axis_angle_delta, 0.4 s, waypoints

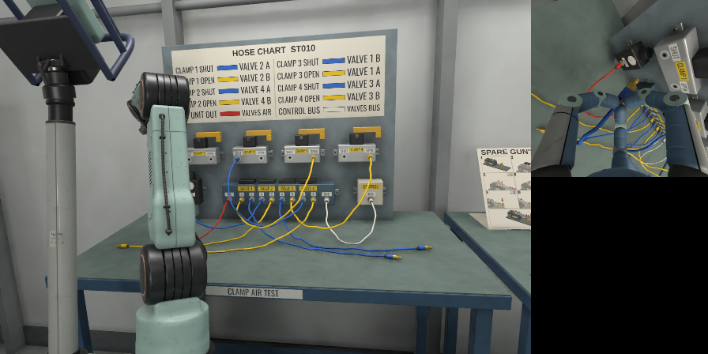R 534 233 272, 61 -2 -79, 36 -88 30, 8, tips 0 -10 133, 13 8 130, -8 6 134. Base. Camera -699 -310 463, 97 16 -19, 15 -99 -4

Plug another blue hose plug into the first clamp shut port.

position: 6.1 -0.6 -1.4; rotation: 0.22 -0.74 -0.64 0.8; gripper: 0.0; thumb: 0.0 0.3 -0.2; index: 0.0 -0.1 0.0; middle: 0.6 -0.5 -0.4
base: 0.0 0.0 0.0
